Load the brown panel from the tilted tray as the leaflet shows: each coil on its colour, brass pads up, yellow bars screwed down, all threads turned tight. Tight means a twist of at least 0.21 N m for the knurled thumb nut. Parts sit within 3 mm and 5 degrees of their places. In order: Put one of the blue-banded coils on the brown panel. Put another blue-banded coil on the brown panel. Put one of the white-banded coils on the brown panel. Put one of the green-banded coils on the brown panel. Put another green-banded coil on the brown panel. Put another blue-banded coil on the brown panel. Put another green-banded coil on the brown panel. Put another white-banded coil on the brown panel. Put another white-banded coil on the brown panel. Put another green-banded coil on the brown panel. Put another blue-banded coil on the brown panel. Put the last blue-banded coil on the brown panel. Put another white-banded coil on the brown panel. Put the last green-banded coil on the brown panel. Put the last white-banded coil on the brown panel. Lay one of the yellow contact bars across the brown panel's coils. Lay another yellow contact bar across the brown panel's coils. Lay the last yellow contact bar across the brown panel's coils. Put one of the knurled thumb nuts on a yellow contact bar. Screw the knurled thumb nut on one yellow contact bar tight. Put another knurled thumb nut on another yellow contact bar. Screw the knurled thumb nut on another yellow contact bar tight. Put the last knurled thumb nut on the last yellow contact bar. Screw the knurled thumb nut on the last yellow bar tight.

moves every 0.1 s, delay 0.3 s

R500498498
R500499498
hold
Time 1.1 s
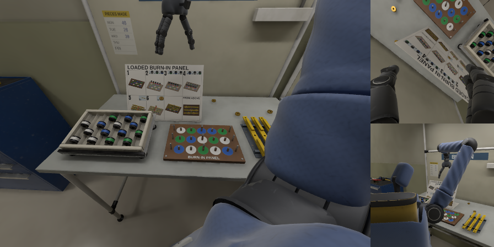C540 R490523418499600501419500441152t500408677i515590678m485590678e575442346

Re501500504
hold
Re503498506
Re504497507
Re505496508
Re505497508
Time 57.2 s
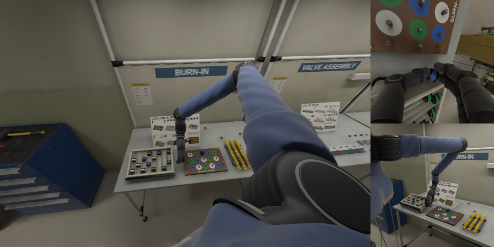C540 R489703386495588452519454413012t500483676i515513676m485521678e575555403

R499502499t500507498m500488496e505511498
R499501499
hold
hold
R500507498500501501500
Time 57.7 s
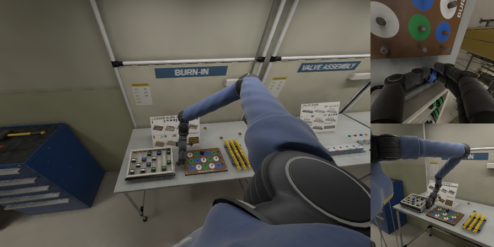C540 R489708386490585448519451415012t500482676i515513676m485521678e579563402

R500516498500501502500t500506498m500489496
R500515498
R499509499t500505498m500492497
R499503499t500502499m500497499
Rt500499500i500501500m500501500
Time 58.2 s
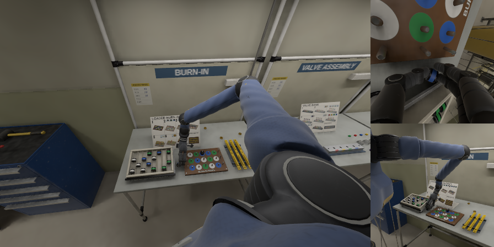C540 R489713386488585448519451415012t500482676i515513676m485521678e579566401

Rt500497500i500502500m500501500
Rt500495501i500504500m500502500
hold
hold
Rt500495501
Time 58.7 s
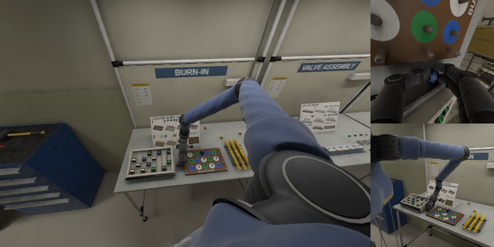C540 R489714386488585448519451415014t500482675i515514676m485524679e578567402

R501499500t500491501i500504500m500502499
R503497506t500489501i500506501e502505499
R505496512501500500500t500487502i500507502m500503500e504508499
R503495510507500498500t500487502i500507502m500502500e507503498
R499494505515500496500t500486502i500508501m500503500e506494499
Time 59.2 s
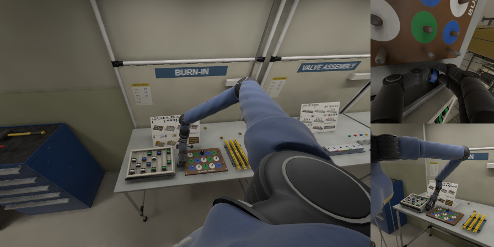C540 R489714387488585449519451415022t500478675i515519676m485526678e579567401

R496495498518500495500t500487502
R494497494518500495500t500489501i500506500m500504500
R494500492519499496500t500499500i500505500m500504500
R494501493519499496500t500504499
R495503493518500495500t500506499
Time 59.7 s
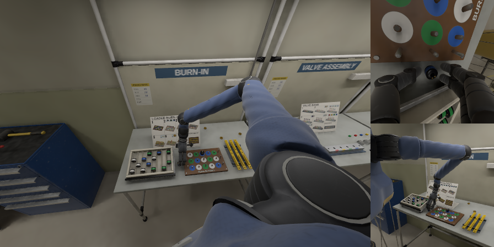C540 R489712390493595470517471406046t500461677i515529678m485530678e581565401

R495504495517500495500
R497503496511500497500t500502500
hold
R500499499501500500500
hold
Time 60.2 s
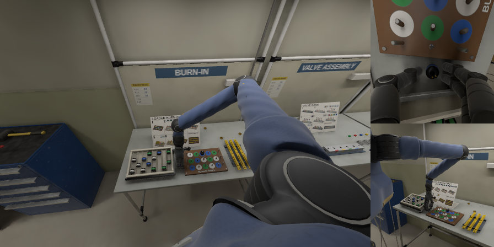C540 R487714388500600499516499401045t500465677i515533678m485533678e575565403

Rt500504500i500496500m500496500
R499500499t500512500i500488500m500488500
R498501501t500512500m500488500
Rt500502500i500499500m500498500
Rt500504499i500498499m500497499
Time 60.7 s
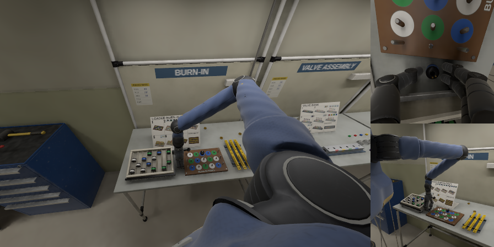C540 R487715389500600500516500401036t500470677i515529678m485529678e574565403

Rt500507497i500495498m500494498
Rt500510497i500493498m500492498
Rt500508497
Rt500509497i500493498m500492497
R500497499
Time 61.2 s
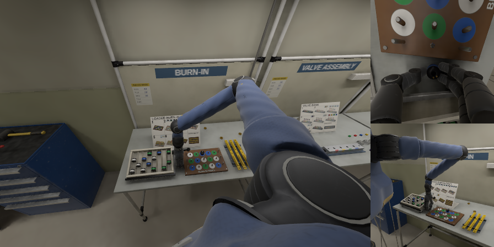C540 R486715389500600500516500401024t500476676i515523677m485523678e574566403

R500488499e503493500
R501476499e507487499
R506465501e517482497
R514459504500501500500e526478494
R528463509
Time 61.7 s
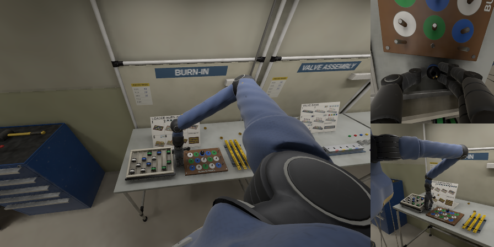C540 R487711389500600500516500401024t500477676i515523677m485523678e576563402

R540472514
R548486517e554501479
R551496520500501500500
R552501520
R551502520500501499500
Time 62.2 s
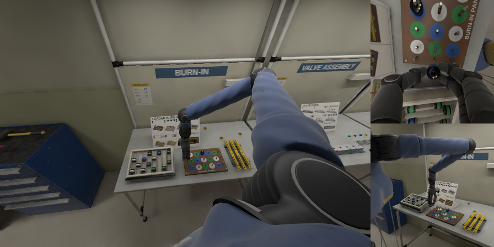C540 R503695396499600500516500401024t500477676i515523677m485523678e598555396

R551503518500501499500
R551503518
R551503519
R547505517501501500500e528501479
R535509513
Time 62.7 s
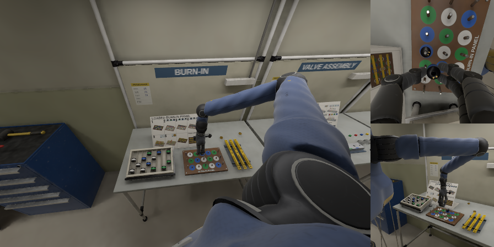C540 R530696407499600499514500401024t500477676i515523677m485523678e622556382

R521511507
R509509502
R502504500
R499501499
R499500498
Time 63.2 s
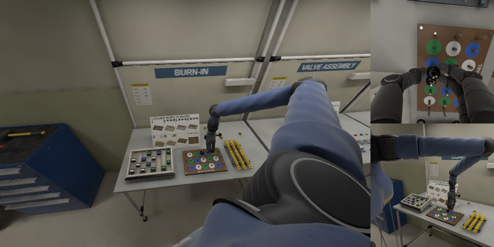C540 R546702414499600500513500401024t500477676i515523677m485523678e631558376

R500500498
hold
hold
hold
R499502499
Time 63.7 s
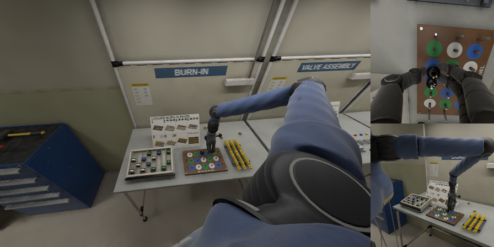C540 R546703414500600500513500401024t500477676i515523677m485523678e630558376

R499506499
R499510499
R499512499
R500511498e495507503
R500509498e498508501
R500506498e498506501
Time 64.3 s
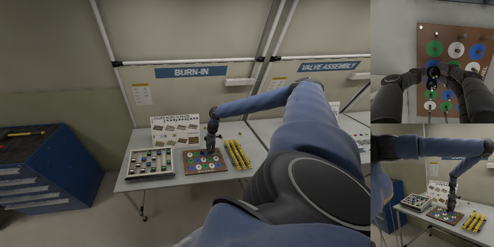C540 R546707414500600500513500401024t500477676i515523677m485523678e628559378

R500503499e498505501
R500500499
hold
hold
Rt500506498i500495499m500495499
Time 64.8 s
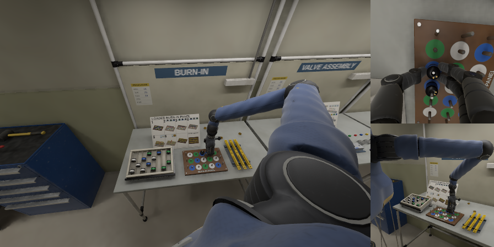C540 R546711414500600500513500401023t500477676i515522677m485523677e628562378

Rt500502500i500498500m500498500
Rt500499500i500501500m500501500
Rt500498500i500502500m500502500
Rt500497500i500503500m500503500
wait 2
Rt500499500
R500497498
R499489498
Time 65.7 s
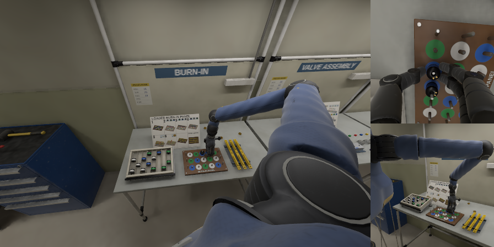C540 R546712414499600500513500401030t500473676i515526678m485526678e628562378

R497480498500500499500t500499500
R487474496501499498500t500498500i500501500
R475473493502497498500t500499500
R461478490502496497500t500503500i500498500m500498500
R453486487502496497500t500502500
R448489487502496497500t500502500i500498500m500498500e458497528
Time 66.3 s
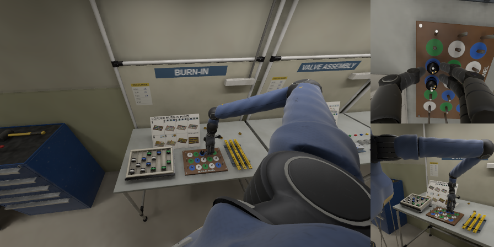C540 R542703413501600501514501401032t500472676i515526678m485527678e627560378

R449490486502496497500
R449489486503496497500t500503500i500499500m500498500
R450489485503496497500t500500501i500500501m500500501
R450488486502495497500t500499500m500501500e446498523
R450489486502495497500m500501500e444498521
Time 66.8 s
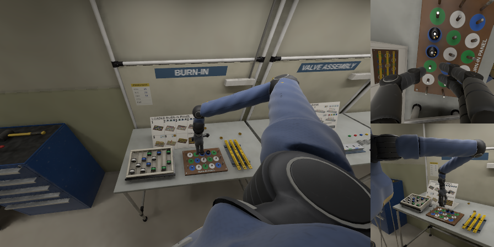C540 R518697407505600506522505403028t500474676i515524678m485525678e605559392

R450489486503496497500t500499500e444497519
R450490485503496497500
R450489486502496497500
R449488486502496497500
R450489486503496497500
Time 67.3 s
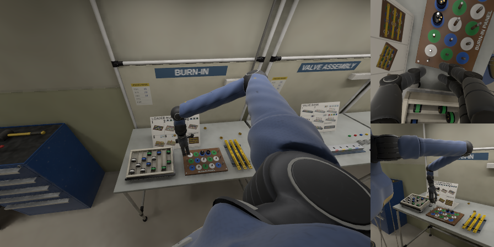C540 R491690400510599512530508405028t500474676i515525679m485525678e575556403

R450489486503496497500e437493505
R450489486503496497500
R451490486503496497500
R454493486502496497500
R455493488502496498500e432467491
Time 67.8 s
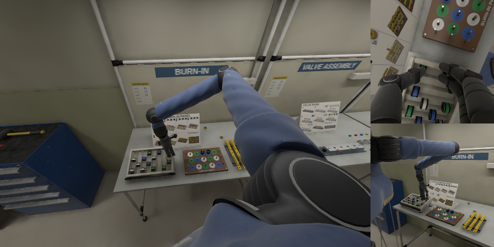C540 R465686393514597517538511408029t500474677i515525679m485525678e541554406

R465498490502497498500e435458488
R476502493502497499500e455471489
R489507495e481494495
R497503499e493500498
R502503499e499505500
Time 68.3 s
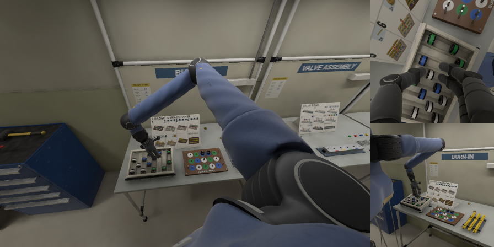C540 R443684388518596522544512411029t500474677i515525679m485525678e510542402

R501502498
R499500498
hold
R499499498
hold
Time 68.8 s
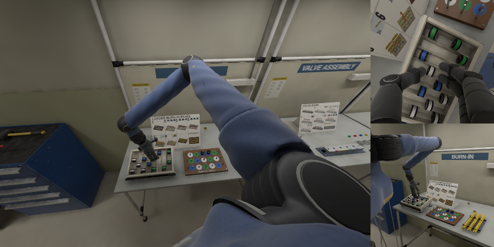C540 R442687387517596522545513412029t500474677i515525679m485525678e508543401

hold
hold
hold
R498508500501500500500
R497518502
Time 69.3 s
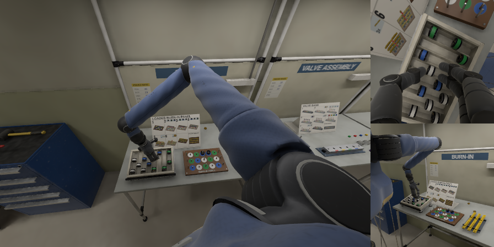C540 R442687387517596522545513412029t500474677i515525679m485525678e509543402

R497521502
R498517503t500504500i500495500m500496500
R500512502t500505500i500494500m500495500
R501506501t500505500i500494500m500495500
R501502499t500505500i500495500m500495500
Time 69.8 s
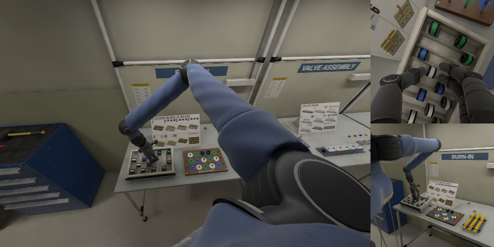C540 R441695389517596523545513412028t500474677i515525679m485525678e506549401

R500500498t500502499i500497499m500498499
Rt500505498i500496498m500496498
Rt500508496i500494497m500493497
Rt500508497
Ri500496499m500492498
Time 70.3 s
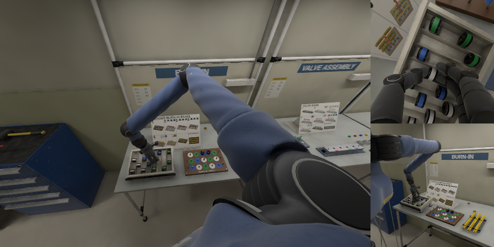C540 R441698389517596523545513412017t500479677i515517678m485520678e506551401

R500497498
R500488496m500491497
R503478495t500506498i500499500m500490497
R514472500502501501500e516481503
R528471506505502502500e528478505
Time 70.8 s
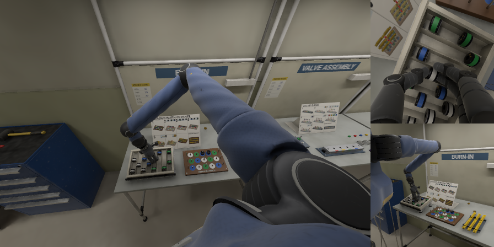C540 R441697389517596523545513412011t500482675i515511676m485521678e507550401

R539473511506503503500e539481506
R546476514506503503500e550484507
R548477516507503503500e551485505
R547478517507504503500e552487503
R547480516507504503500e554490501
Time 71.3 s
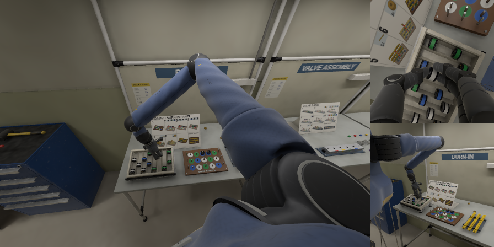C540 R454683393514595529542521412011t500482675i515510676m485520678e525538404

R547484516507503503500e554493499
R543504513507503502500
R534524510507503502500
R519543505507504503500
R506550501507504503500e490538504
